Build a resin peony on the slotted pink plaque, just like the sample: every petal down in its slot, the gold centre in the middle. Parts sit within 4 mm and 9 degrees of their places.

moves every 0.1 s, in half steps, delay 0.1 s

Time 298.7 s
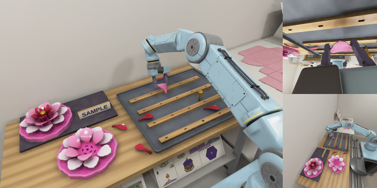C537 R507641449508592461588512546049e545572402

R496476493502508496500
R492476488505514493500
R491482487506522489500
R488486484506528486500
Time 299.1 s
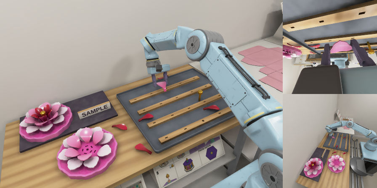C537 R507637447509592462591509541049e544569401

R488486481506530483500
R484488477506530483500
R481488474508530485500
R480488469508532485500
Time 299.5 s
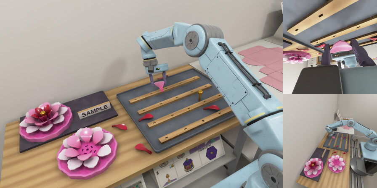C537 R504634443511593464598496520049e542563397

R477488466509532486500
R473490462509532486500
R472490458508532485500
R471492456508532485500e484472474
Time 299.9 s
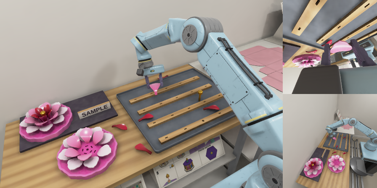C537 R499632436513594467599484495049e538556392

R470492455509532486500e483472472
R467492452509532486500e479474468
R464492449509532486500
R464492446510532488500
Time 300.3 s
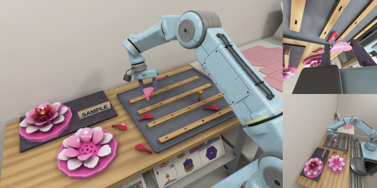C537 R492630426516594470592475470049e534550386

R464494443510532488500
R463496444510532488500
R460496444510532488500
R462496443510532488500
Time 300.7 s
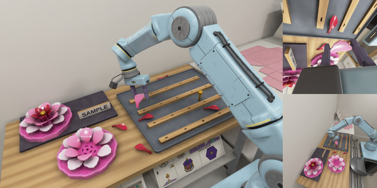C537 R484629414518595474579470446049e528545377

R462498443510532488500
R463500444509532489500
R463500444512532489500
R464502446512532489500
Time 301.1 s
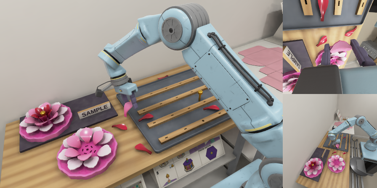C537 R475629401521595477560469427049e521542368

R464502446512532489500
R466502450510532491500
R467504452510532491500
R470506455513532491500e477502469
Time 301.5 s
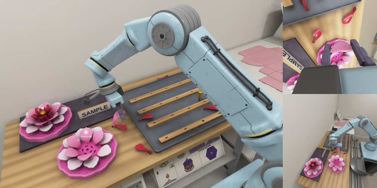C537 R467629390523595480538472412049e514541359

R472508458513532491500
R474508459513532491500
R475510461513532491500
R479512465513532491500
